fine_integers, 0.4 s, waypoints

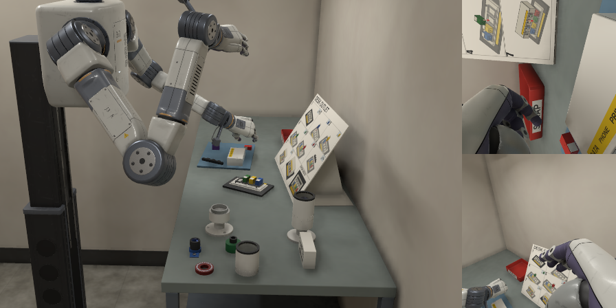R 405 -66 493, -20 75 -63, 84 46 28, 96, tips 15 -12 123, 21 106 124, 4 106 125, -13 107 122, -28 104 102. L 503 482 65, 13 75 -64, -99 17 0, 28, tips 15 -17 124, 15 -76 125, 7 -43 74, -10 -41 66, -21 -39 59. Base. Camera 447 -1429 700, 0 94 -34, 100 1 2
40537,-6639,49268,-10867,-21514,-8594,9600,1493,-1203,12307,2112,10563,12425,394,10632,12533,-1255,10667,12163,-2814,10435,10223,50341,48243,6479,-15302,18201,7114,2797,1503,-1672,12443,1492,-7616,12498,668,-4322,7427,-996,-4053,6580,-2099,-3874,5944,0,0,0

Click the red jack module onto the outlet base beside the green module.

40538,-6676,49267,-10866,-21514,-8597,9600,1492,-1200,12307,2112,10562,12425,393,10631,12533,-1256,10666,12164,-2815,10434,10224,50733,50875,3009,-15302,18201,7115,2788,1511,-1657,12443,1496,-7621,12496,665,-4314,7350,-1025,-4111,6538,-2063,-3878,5943,0,4,0
